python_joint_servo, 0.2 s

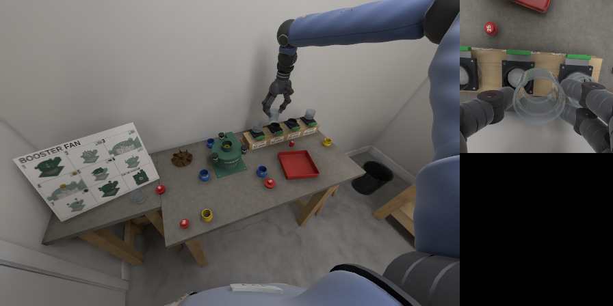R joints 113 39 -125 82 -72 21 30, 883 -381 1021, -1 1 -100, -20 98 2, 47, tips 0 -34 176, 15 36 178, -15 35 178. Torso joints 720. Base. Camera 137 -20 1536, 68 -11 -73, -16 -99 0
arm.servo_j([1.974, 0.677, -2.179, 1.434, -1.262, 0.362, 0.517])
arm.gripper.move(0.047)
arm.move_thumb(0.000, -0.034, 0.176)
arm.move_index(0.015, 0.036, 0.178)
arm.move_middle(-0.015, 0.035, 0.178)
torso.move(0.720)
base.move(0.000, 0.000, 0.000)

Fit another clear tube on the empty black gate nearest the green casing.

arm.servo_j([1.949, 0.670, -2.200, 1.371, -1.241, 0.360, 0.469])
arm.gripper.move(0.033)
arm.move_thumb(0.000, -0.016, 0.170)
arm.move_index(0.015, 0.019, 0.174)
arm.move_middle(-0.015, 0.020, 0.174)
